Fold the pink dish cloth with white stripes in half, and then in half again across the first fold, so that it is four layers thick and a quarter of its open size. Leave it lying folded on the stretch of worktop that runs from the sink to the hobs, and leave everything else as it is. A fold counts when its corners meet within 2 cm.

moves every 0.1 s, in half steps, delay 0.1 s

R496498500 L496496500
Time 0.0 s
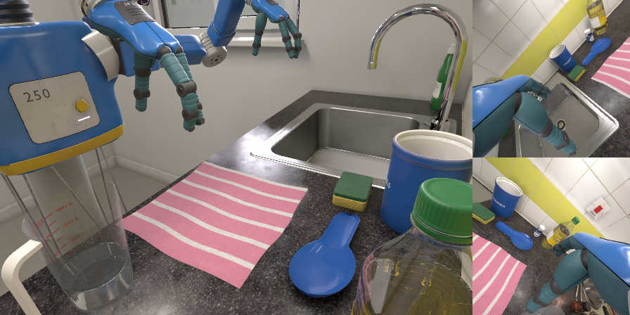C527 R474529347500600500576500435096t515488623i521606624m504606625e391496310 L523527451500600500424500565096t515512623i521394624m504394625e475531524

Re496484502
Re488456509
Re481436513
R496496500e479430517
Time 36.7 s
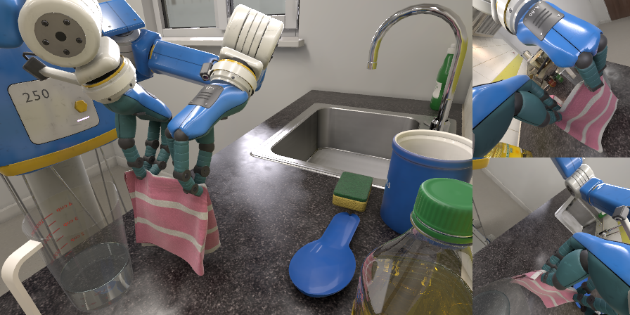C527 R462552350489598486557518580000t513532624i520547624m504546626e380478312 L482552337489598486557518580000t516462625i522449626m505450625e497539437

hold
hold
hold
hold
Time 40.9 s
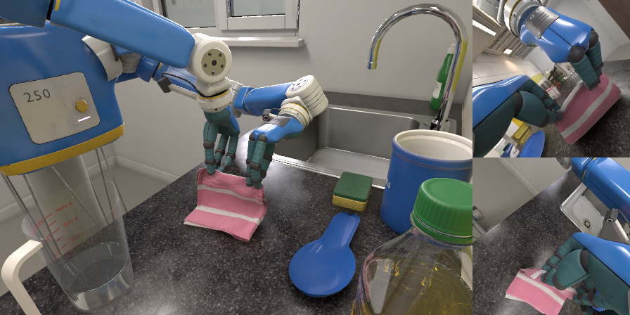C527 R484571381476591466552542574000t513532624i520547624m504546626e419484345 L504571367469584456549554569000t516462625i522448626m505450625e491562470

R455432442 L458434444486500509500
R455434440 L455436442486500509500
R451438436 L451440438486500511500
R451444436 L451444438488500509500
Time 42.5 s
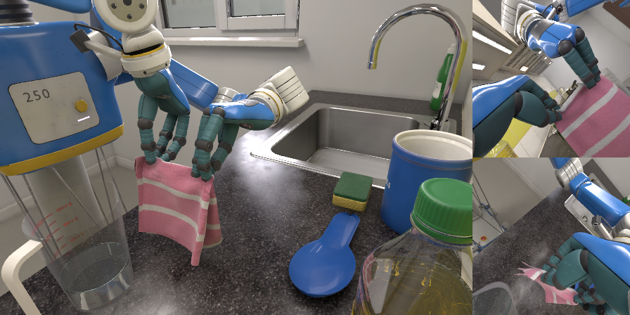C527 R465550355475591466552542574000t513532624i520547624m504546626e393470325 L485550341458570442541572556000t516462625i522448626m505450625e489563451

hold
hold
hold
hold
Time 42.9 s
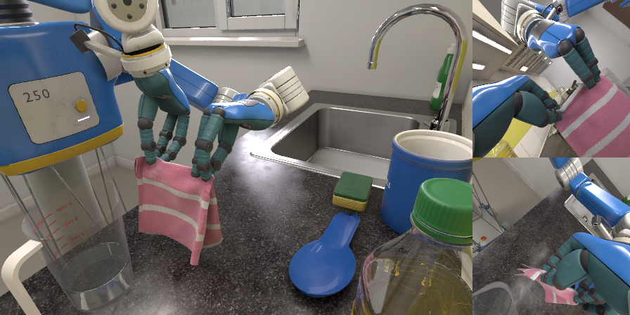C527 R465550355475591466552542574000t513532624i520547624m504546626e393470325 L485550341458570442541572556000t516462625i522448626m505450625e489563451

hold
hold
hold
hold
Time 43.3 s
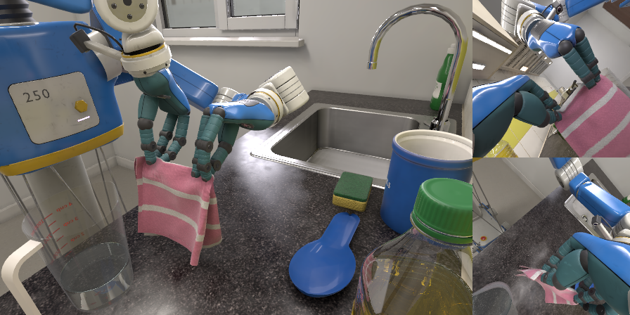C527 R465550355475591466552542574000t513532624i520547624m504546626e393470325 L485550341458570442541572556000t516462625i522448626m505450625e489563451

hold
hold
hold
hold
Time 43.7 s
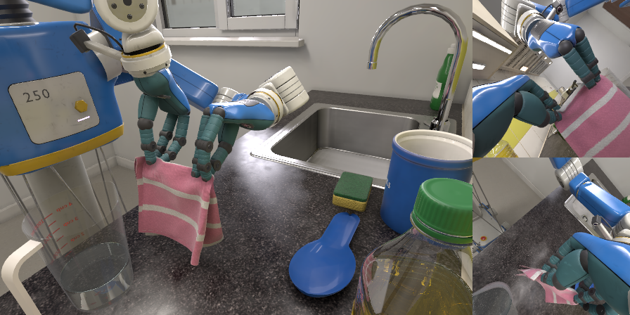C527 R465550355475591466552542574000t513532624i520547624m504546626e393470325 L485550341458570442541572556000t516462625i522448626m505450625e489563451

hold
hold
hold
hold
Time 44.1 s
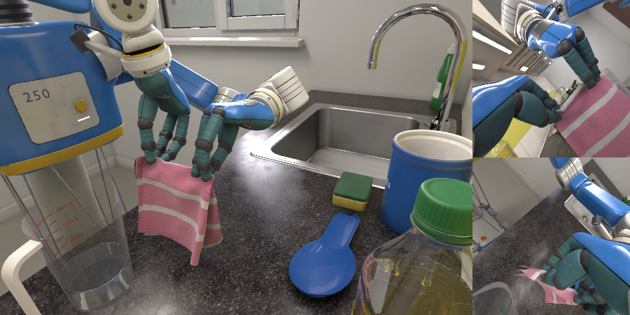C527 R465550355475591466552542574000t513532624i520547624m504546626e393470325 L485550341458570442541572556000t516462625i522448626m505450625e489563451

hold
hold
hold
R547534568 L547536570
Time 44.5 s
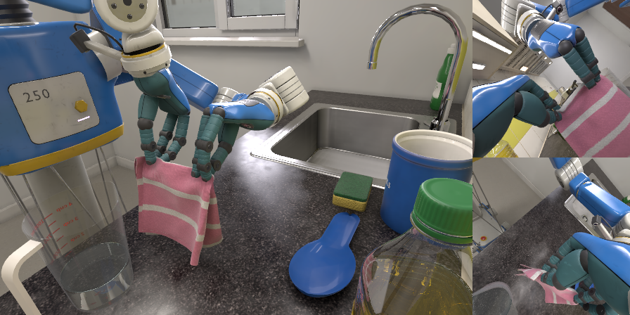C527 R465550355475591466552542574000t513532624i520547624m504546626e393470325 L485550341458570442541572556000t516462625i522448626m505450625e489563451

R594574634 L594574636
R620608675 L621608673508498494500e493518614
R613614663 L609608657517500487500e502494592
R588610630 L585604622529500479500e511476566
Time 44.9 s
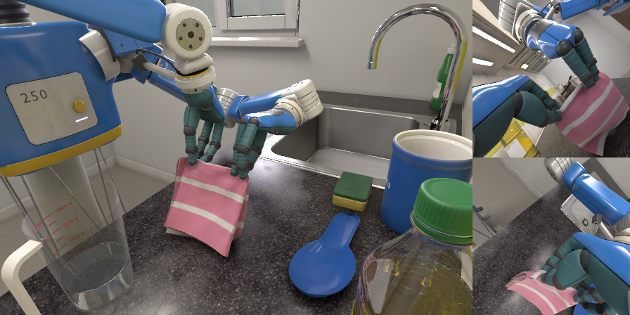C527 R481564376475590465552543574000t513532624i520547624m504546626e411477338 L501564363460572443542569559000t516462625i522448626m505450625e488567465

R564602599 L562594591535502476500e512472546
R547586574 L543582568535502476500
R536570554 L532564551529500481500
R526548541 L524544539519500485500
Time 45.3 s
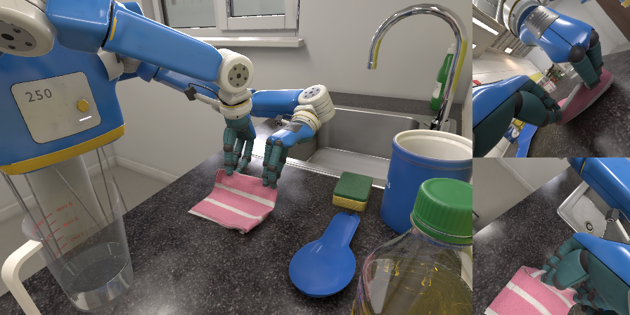C527 R494582395475590465552543574000t513532624i520547624m504546626e427494356 L514582381471587459550550570000t516462625i522448626m505450625e490563476

R517530529 L517526529
R509512518e511532518 L507510516504500496500
L502502506
hold
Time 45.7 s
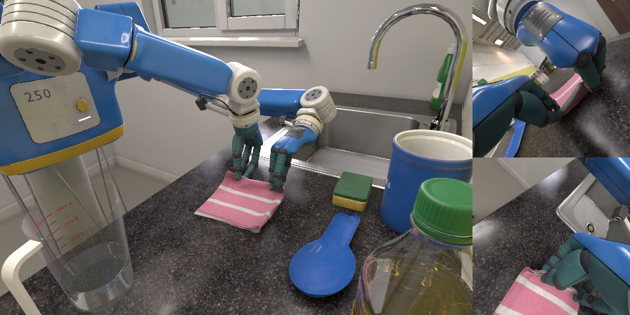C527 R498588400475590465552543574000t513532624i520547624m504546626e430502363 L517588386475590465553543574000t516462625i522448626m505450625e490561478

hold
hold
L496496500
Rt503507499i501499500m500502500 Lt500492497i499504498m499498500
Rt502487503i502523505m499525505 Lt499515502i500481503m499477504
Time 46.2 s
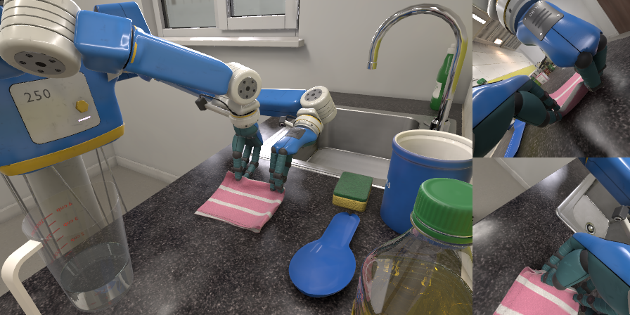C527 R497588400475591466552542574000t513532624i520547624m504546626e431503362 L517588386476591465553542574000t516462625i522448626m505450625e490561478

Rt502463501i502547503m500547503 Lt499541501i501455501m499453503
Rt502460499i500548499m501547500 Lt500549498i500451498m500452499
Rt501470496m501530497 Lt500537495i498467495
Ri499528493m501522497 Lt500532493i498486496m501486496
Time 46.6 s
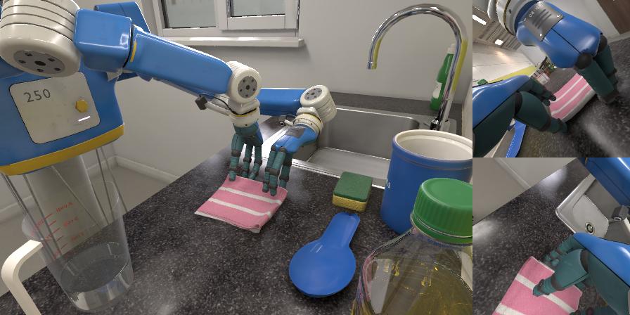C527 R497587400476591466553542574066t515502627i522583629m504583629e430503362 L517587386476590465553543573065t515488627i523408628m503407629e490561478

Ri499523492m500525494 Lt501526492
Ri500521492m500524494 Lt501524492
Ri500514494m500521495 Lt501519492
Rm500519496 Lt501515493
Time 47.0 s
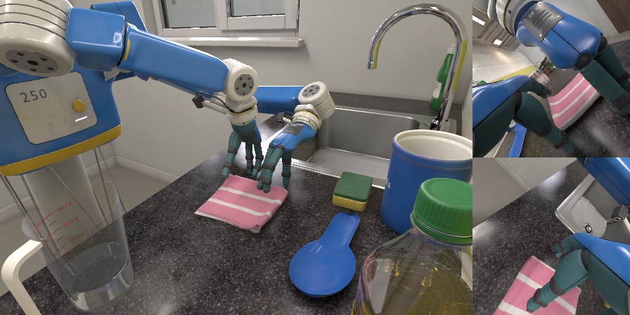C527 R497586399477591466553541574096t515488623i521606624m505600625e430503362 L516586385476591465553542574096t515510624i521396625m504394625e490561478

Ri500504498m499519496 Lt501511495
Ri500499500m499519496 Lt501507497
Ri500494503 Lt501503498
Ri500492504m499518497 Lt501501500
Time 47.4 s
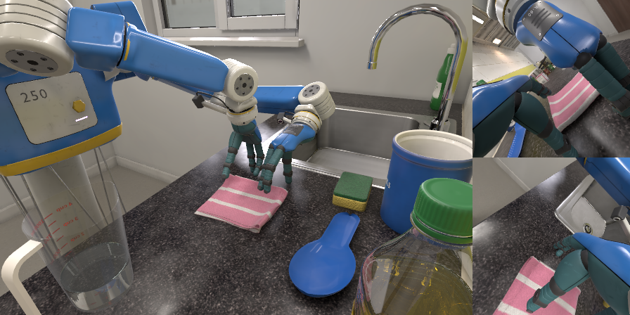C527 R497586400477591467553540574096t515488623i521615620m505605623e430503362 L517586386477591466553541574096t515522619i521396625m504393625e491561478

Ri500492504m499517498 Lt501499500
Lt501497501
Rm499515498 Lt500496502
Rm499514498 Lt501494502
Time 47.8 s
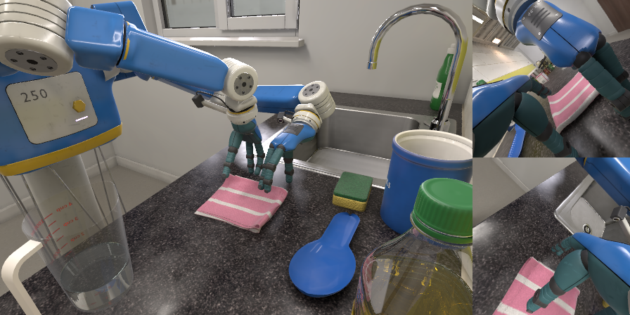C527 R497586400478592467553540574096t515488623i521605624m504609624e430502362 L517586386477591467553540574096t515521619i521396625m504393625e491560478

Lt501493503
Rm499512499 Lt501492503
Lt501491503
Rm499510499 Lt501489503
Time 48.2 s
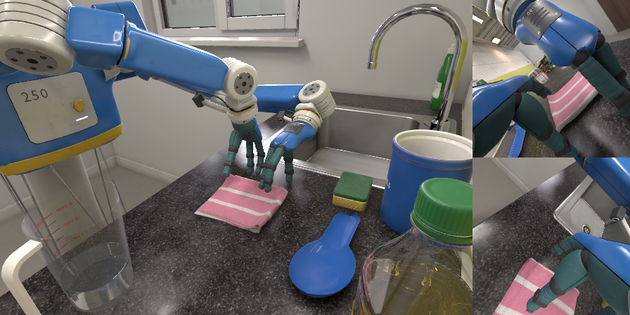C527 R497585401478592467554539575096t515488623i521604625m504610625e430502361 L517586387478592467553540574096t515519620i521396625m504393625e491560478

Lt501488504
Rm499510498 Lt501488503
Rm499510498 Lt501489503
Rm499509498
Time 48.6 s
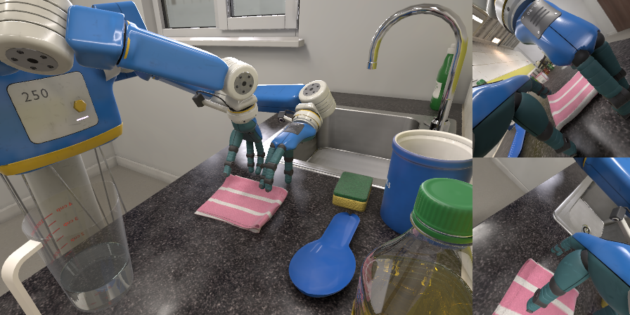C527 R498585401478592468554539575096t515488623i521604625m504609626e430502361 L517586387478592467553540575096t515513623i521396625m504393625e491560478

Lt500491502
Rm499508498
hold
Rm499507499 Lt500496501
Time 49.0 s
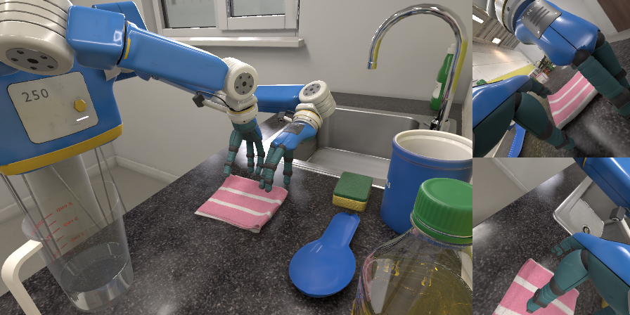C527 R498585401478592468554539575096t515488623i521604625m504609625e430502361 L517586387477592467553540574096t516507624i521396625m504393625e491560478

Lt500498500
Rm499506499 Lt501500500
Lt501501499
Rm499505500 Lt501502499
Lt501503498
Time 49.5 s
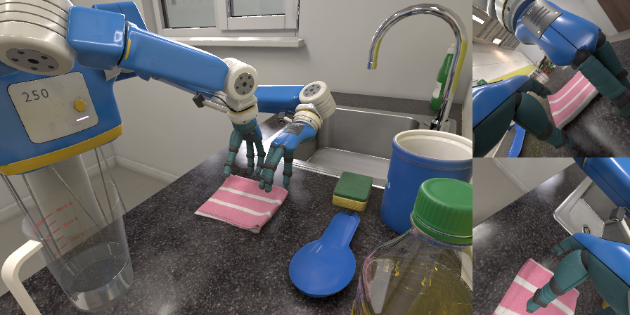C527 R498586401478592468553539575096t515488623i521604625m504609624e430502361 L517586387477591466553541574095t516505624i521396625m504393625e491560478

Rm499505500
Rm499504500 Lt501501500
Rm499504501
hold
Rm499503501 Lt501501500
hold
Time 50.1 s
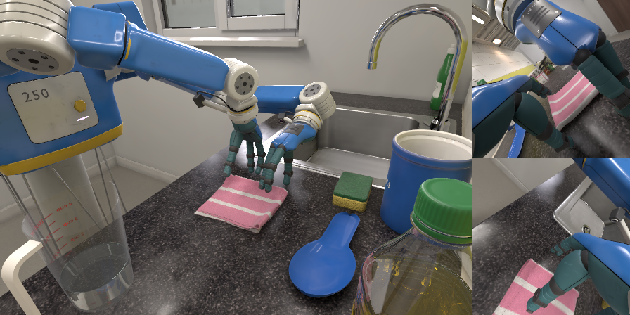C527 R498585401478592468553539575096t515488623i521604625m504608625e430502361 L517586387477591466553541574096t516505623i521396625m504393625e491560478

hold
Rm499503500
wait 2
Rm499502501
Lt502501500
hold
Rm500502501
hold
R496516494m500502501
R498516496m500501501 L502512500
R500514500e509524518 L504510504
R500512502e509526516 L506508508t502502500
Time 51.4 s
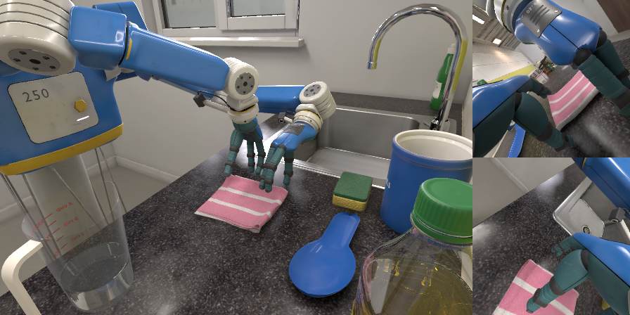C527 R498586401478592468553539575096t515488623i521604625m504606626e430502362 L517586387477591466553541574095t516505623i521396625m504393625e491560478

R502510504m499503500e507526516 L506506510
R502506506e509526518 L509502512
R502490508498504502500 L509490514502496502500
R502466508502512498500m499507499 L507474514508490498500
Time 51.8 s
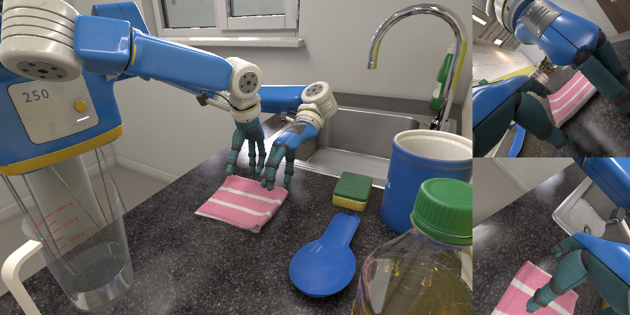C527 R499585402477591467553541575096t515488623i521604625m504602626e431505362 L519586388476591466553542574093t517503624i521396625m504393625e491560479

R496432504508518492500 L505450512514482495500t499504499
R484400499509522488500m500500499 L503428514518478493500t498505500
R467384487513524483500m500497500 L501416516518476493500t498505500
R457382478513526483500e444390444 L501412516520476491500
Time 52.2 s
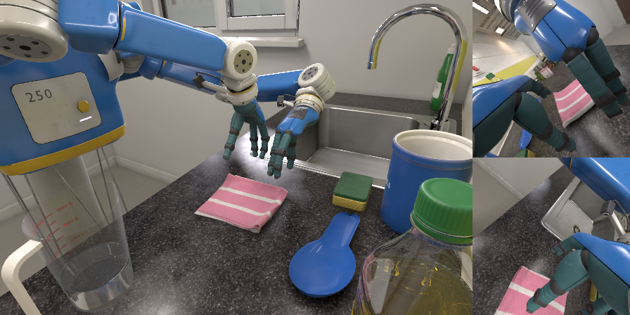C527 R499573403479594474563534570096t515488623i521604625m504608625e428497358 L521577391482594472545533583096t516510623i521396625m504393625e492556484

R447390468513526483500e428368465 L503414518520476491500
R440398463513524483500e414352492 L505416522520476493500
R430406459513524483500e402358500 L505420530520476493500
R422416455513524485500e394378499 L506422536520476493500
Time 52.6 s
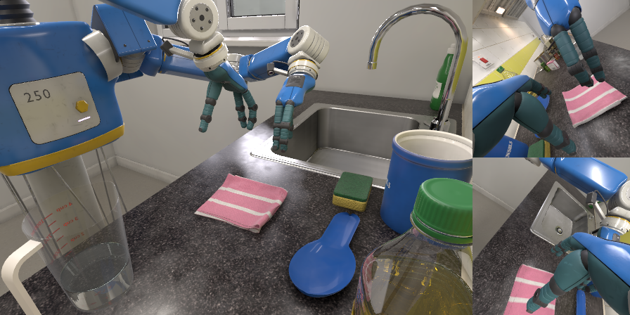C527 R491555399485598484575522562096t515488623i521604625m504607625e415472350 L522564394490598481534522592096t516512623i521396625m504393625e494545489

R416430452513526485500e390400495 L510432542520474491500
R416448450513526485500e394420497 L512446544520474493500
R426466455513522485500e410440498 L512464542518476493500
R441482467511518487500 L512478536516482493500
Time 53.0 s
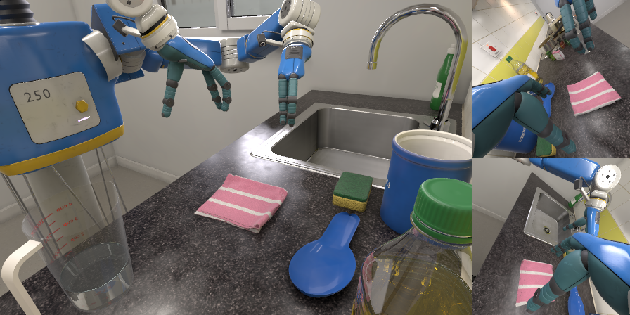C527 R475541389495600495587507548096t515488623i521604625m504606625e394451350 L525550403497600494517507598096t516512623i521396625m504393625e495534495

R459492478508512492500 L509490526512488495500
hold
hold
L498500500
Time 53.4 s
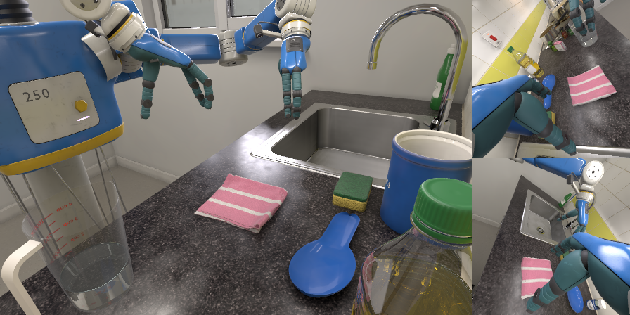C527 R469540386500600500591500542096t515488623i521604625m504606625e383445350 L527549408500600500510500600096t516512623i521396625m504393625e494529498

R498500500
hold
hold
hold
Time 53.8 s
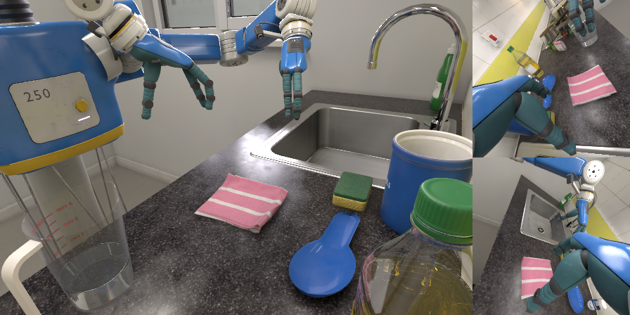C527 R469540386500600500591500542096t515488623i521604625m504606625e384445350 L527549408500600500510500600096t516512623i521396625m504393625e494529498

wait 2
R498498500500502500500
hold
R496496500
hold
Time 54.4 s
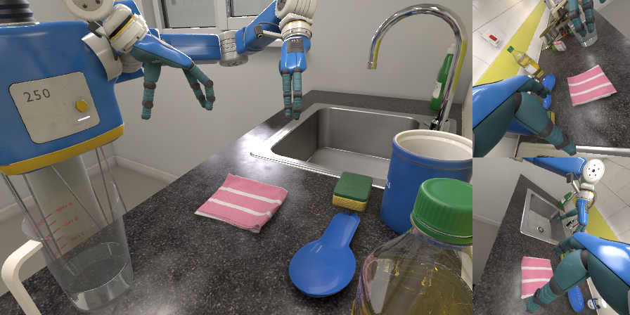C527 R469540386500600500591500541096t515488623i521604625m504606625e384445350 L527549408500600500510500599096t516512623i521396625m504393625e494529498

hold
hold
hold
hold
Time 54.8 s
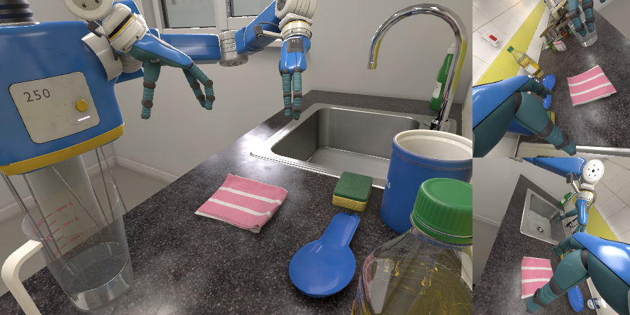C527 R469540386500600500591500541096t515488623i521604625m504606625e384445350 L527549408500600500510500599096t516512623i521396625m504393625e494529498

done
